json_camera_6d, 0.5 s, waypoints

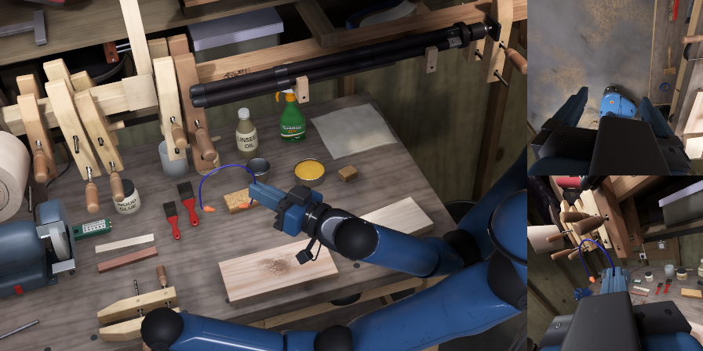R -13 29 1397, -81 -39 43, 58 -45 68, 3. L -158 431 1409, 8 72 68, 2 -69 73, 94. Camera 1536, -8 -72 -68
{"right": {"position": [-0.013, 0.029, 1.397], "rotation": [0.068, -0.804, -0.591, 0.577, -0.451, 0.681], "gripper": 0.003}, "left": {"position": [-0.158, 0.431, 1.409], "rotation": [-0.996, 0.048, 0.073, 0.020, -0.687, 0.726], "gripper": 0.094}}

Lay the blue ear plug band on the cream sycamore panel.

{"right": {"position": [0.015, 0.053, 1.592], "rotation": [-0.161, -0.926, -0.342, 0.723, -0.347, 0.598], "gripper": 0.000}, "left": {"position": [-0.159, 0.431, 1.410], "rotation": [-0.996, 0.048, 0.073, 0.020, -0.687, 0.727], "gripper": 0.094}}
